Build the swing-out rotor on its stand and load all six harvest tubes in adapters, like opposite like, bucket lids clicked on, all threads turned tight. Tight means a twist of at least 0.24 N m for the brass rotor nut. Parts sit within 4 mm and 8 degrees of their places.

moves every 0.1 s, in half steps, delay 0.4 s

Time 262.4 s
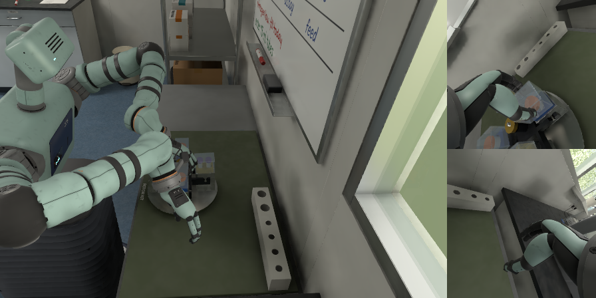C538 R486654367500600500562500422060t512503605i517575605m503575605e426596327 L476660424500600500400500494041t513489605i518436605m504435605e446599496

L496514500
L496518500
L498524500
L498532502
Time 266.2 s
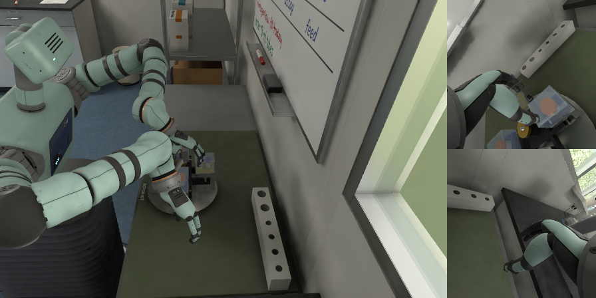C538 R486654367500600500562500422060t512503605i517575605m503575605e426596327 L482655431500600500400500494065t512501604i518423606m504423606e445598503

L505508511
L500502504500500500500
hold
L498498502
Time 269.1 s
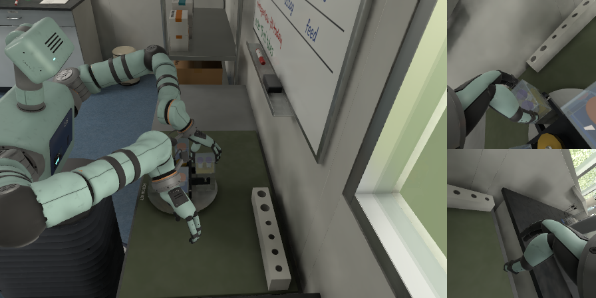C538 R486654367500600500562500422060t512503605i517575605m503575605e426596327 L494665444500600500400500492059t513496604i518424606m503424605e447607513

L498522502
L496510502
L496500502
L496492502
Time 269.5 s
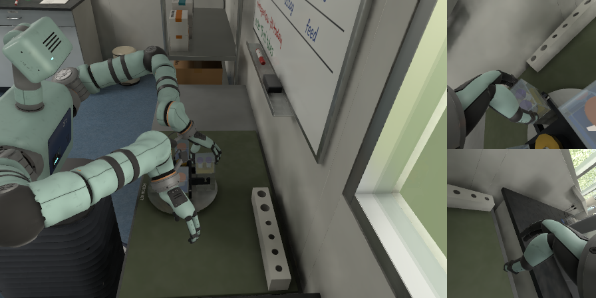C538 R485654367500600500562500422060t512503605i517575605m503575605e426596327 L494667444501600500400501491059t512496604i518424605m503424605e447608513

L496484502
L496480502
L496478502
L496484502
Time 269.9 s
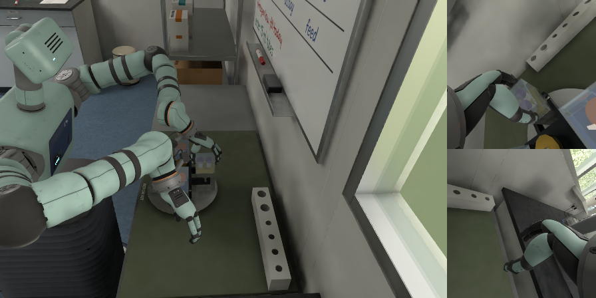C538 R486654367500600500562500422060t512503605i517575605m503575605e426597327 L494666444500600500400500491059t513496604i518424605m503424605e447608513

hold
hold
L498492502
hold
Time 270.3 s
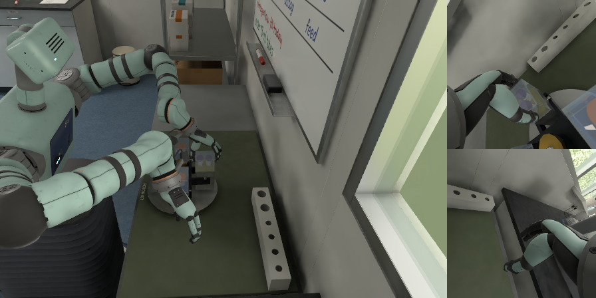C538 R486654367500600500562500422060t512503605i517575605m503575605e426596327 L494664444500600500400500491059t513496604i518424606m503424605e447606513

hold
hold
L498504502
L498512502
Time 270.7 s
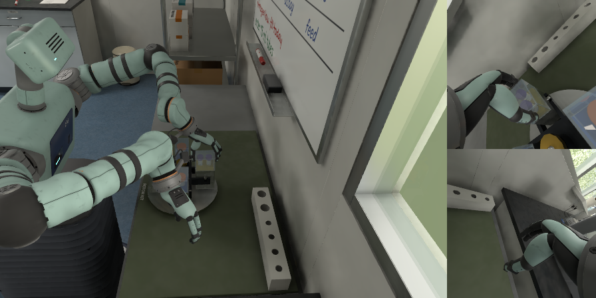C538 R486654367500600500562500422060t512503605i517575605m503575605e426596327 L494663444500600500400500491059t513496604i518424606m503424605e446606513

L498510502
L498504502
L496500502
hold
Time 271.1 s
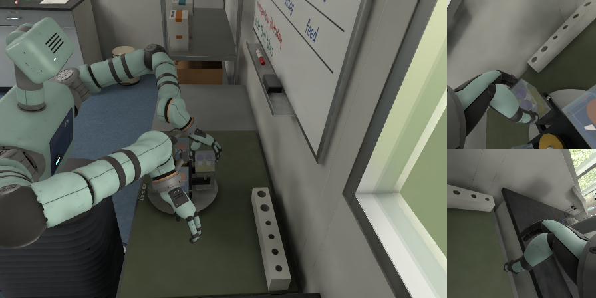C538 R486654367500600500562500422060t512503605i517575605m503575605e426596327 L494664444500600500400500491059t513496604i518424606m503424605e447606513

hold
hold
Lt500485499i499509500m500505499
Lt500499500i500500501m500501500
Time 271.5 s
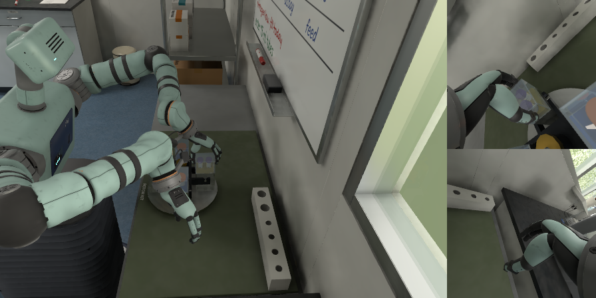C538 R486654367500600500562500422060t512503605i517575605m503575605e426596327 L494666445500600500400500491059t513496604i518424606m503424605e447607513

Lt500501500i500499500m500499500
L498490502t500502500i500499500m500499500
L498476502t500502500i500499500m500498500
L497460508t500502500i500497500m500497500
L494454538t500506500i500494500m500494500
L489456569t500505500i500496500m500497500
L487466593t500503500i500499500
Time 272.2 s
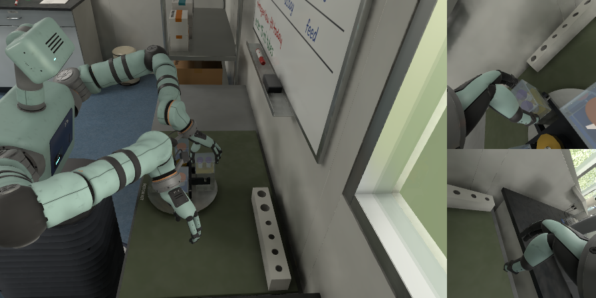C538 R486654367500600500562500422060t512503605i517575605m503575605e426596327 L494665444500600500400500491064t513499604i518422606m503422605e447607513

L486478605
L488486607t500499501
L488488607
L486490607t500499500
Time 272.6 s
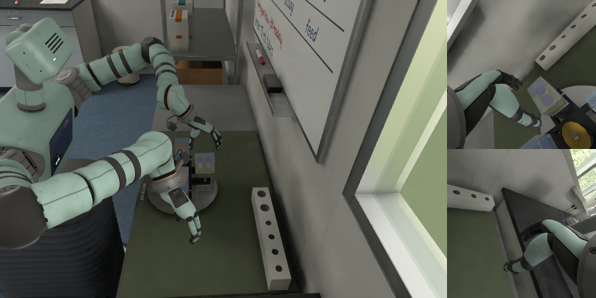C538 R486654367500600500562500422060t512503605i517575605m503575605e426596327 L493656455500600500400500491075t513504604i518417606m503417605e443603520

L486494607
L488496603
L489498593
L491502569
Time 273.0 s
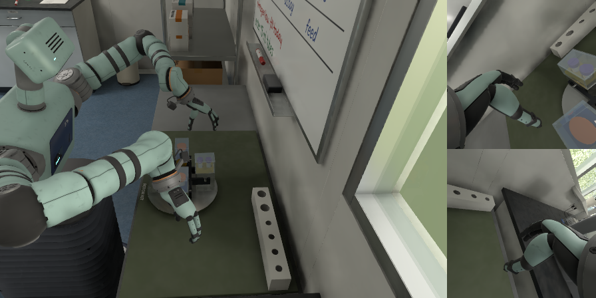C538 R486654367500600500562500422060t512503605i517575605m503575605e426596327 L490653478501600500400500491074t512504605i518418606m503418605e432603540

L494502544
L496500522
L497498508
hold
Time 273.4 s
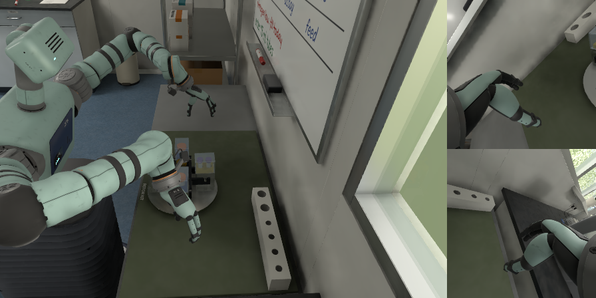C538 R486654368500600500562500422060t512503605i517575605m503575605e426596327 L488653500500600500400500491073t512503604i518418606m503418605e418605555

hold
L498498500
hold
hold
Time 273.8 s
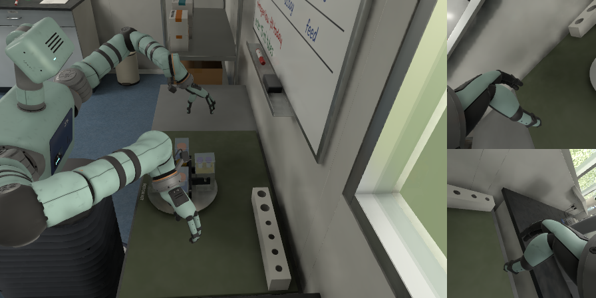C538 R486654368500600500562500422060t512503605i517575605m503575605e426596327 L487654504500600500400500491073t512503604i518418606m503418605e414606558

hold
hold
hold
hold
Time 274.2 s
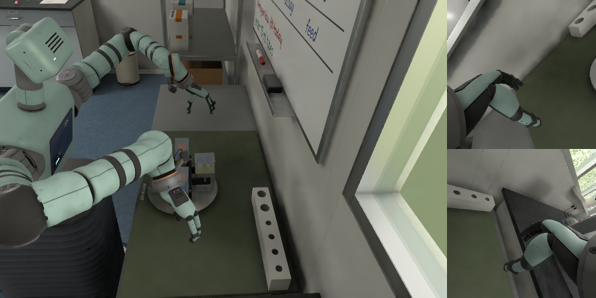C538 R486654368500600500562500422060t512503605i517575605m503575605e426596327 L487654504500600500400500491073t512503604i518418606m503418605e414606558

hold
hold
